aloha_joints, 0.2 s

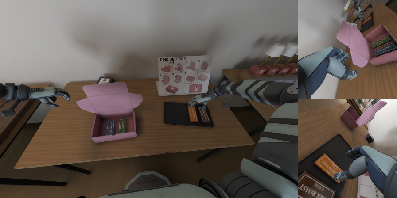R joints 126 47 6 79 -6 -54 -107, 497 -365 901, 0 0 -100, 22 98 0, 66, tips 13 0 104, 18 79 105, 3 79 105, -11 79 102. L joints 156 60 9 86 16 -55 -100, 499 378 1053, 11 -18 -98, -49 85 -21, 44, tips 13 -11 104, 18 -68 105, 3 -68 105, -10 -69 102. Torso joints 725. Base. Camera 131 -9 1455, 64 -7 -76, -11 -99 0
[2.718, 1.054, 0.157, 1.502, 0.275, -0.964, -1.747, 0.55, 0.013, -0.011, 0.104, 0.018, -0.068, 0.105, 0.003, -0.068, 0.105, -0.010, -0.069, 0.102, 2.205, 0.823, 0.107, 1.382, -0.099, -0.934, -1.865, 0.82, 0.013, 0.000, 0.104, 0.018, 0.079, 0.105, 0.003, 0.079, 0.105, -0.011, 0.079, 0.102, 0.725, 0.000, 0.000, 0.000]

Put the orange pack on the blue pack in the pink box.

[2.716, 1.054, 0.159, 1.501, 0.274, -0.964, -1.746, 0.55, 0.013, -0.012, 0.104, 0.018, -0.068, 0.105, 0.003, -0.068, 0.105, -0.010, -0.069, 0.102, 2.132, 0.827, 0.128, 1.357, -0.125, -0.911, -1.874, 0.82, 0.013, 0.000, 0.104, 0.018, 0.079, 0.105, 0.003, 0.079, 0.105, -0.011, 0.080, 0.102, 0.725, 0.000, 0.000, 0.000]
